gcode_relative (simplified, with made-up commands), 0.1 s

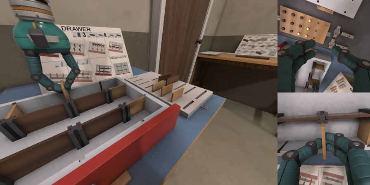R 501 21 74, -1 5 -100, -15 99 5, 0, tips 0 -9 145, 12 8 146, -12 8 146. L 393 366 234, 0 -1 -100, 91 41 0, 31, tips 0 25 145, 12 -23 147, -12 -23 147. Base. Head -30 30. Camera 186 -46 189, 75 -44 -50, -50 -86 0

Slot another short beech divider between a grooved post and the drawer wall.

T1 G91 G1 X-0.1 Y0.0 Z-8.4
T2 G91 G1 X0.0 Y0.0 Z0.0 A0.0 B0.0 C0.0 S31.1
